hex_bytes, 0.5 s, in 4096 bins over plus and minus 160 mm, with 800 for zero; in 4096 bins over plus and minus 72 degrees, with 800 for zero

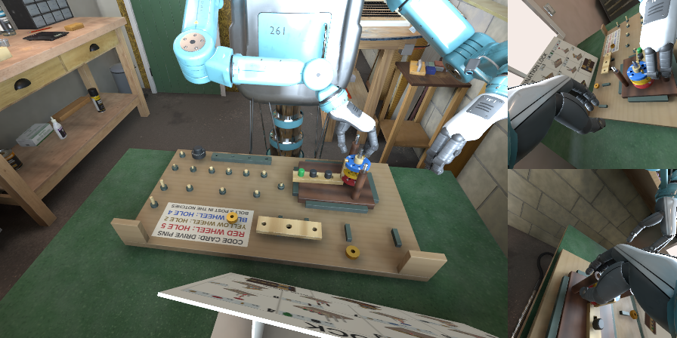R 246 409 524, 7 100 -3, 88 -8 -47, 28, tips 15 25 124, 24 68 126, 6 69 126. L 364 334 385, 0 100 0, 85 0 53, 28, tips 15 -25 125, 24 -68 126, 6 -68 125. Base. Camera 1306, -2 66 75, 100 3 0

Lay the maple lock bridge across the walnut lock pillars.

7EE82D56B7FF7FE80E7627FF78E80D800874801801874801800800800800800800B6B800800800800800800800800800800800800
